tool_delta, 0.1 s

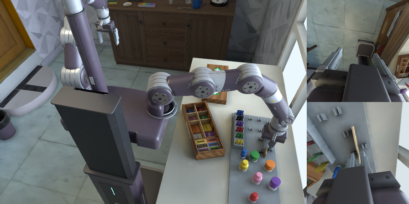R 486 983 622, -1 100 1, 93 1 -36, 19. L -310 707 1197, 0 100 0, 96 0 -28, 94. Base. Camera 1045, -5 72 69, 100 7 0

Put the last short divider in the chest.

R499501518500500500500 L500500500500500500500 B500500500
